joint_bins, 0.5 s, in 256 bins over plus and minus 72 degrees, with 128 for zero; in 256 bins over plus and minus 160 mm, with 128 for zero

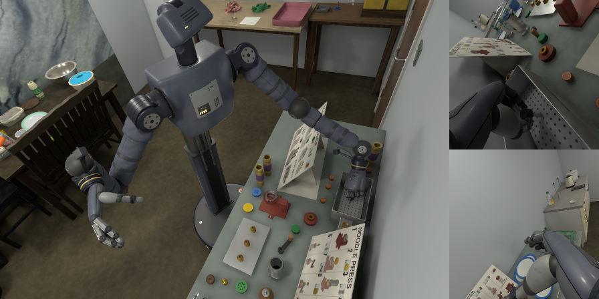R joints -4 41 62 136 68 -87 74, 401 -438 1384, 70 56 -44, 63 -77 1, 96, tips 15 -12 123, 21 106 124, 4 106 125, -13 107 122, -28 104 102. L joints 36 24 -12 38 69 -64 -107, 615 335 885, 25 7 -97, -27 96 -1, 6, tips 15 -33 124, 15 -64 125, 7 -45 63, -10 -43 56, -22 -41 51. Torso joints 908. Base. Camera 850 -358 1963, -59 31 -74, 60 78 -15

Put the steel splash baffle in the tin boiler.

128 128 128 128 128 128 128 255 128 128 128 128 128 128 128 128 128 128 128 128 128 128 128 128 128 128 128 128 128 128 30 127 144 132 126 113 132 128 128 128 128 128 128 128 128 128 128 128 128 128
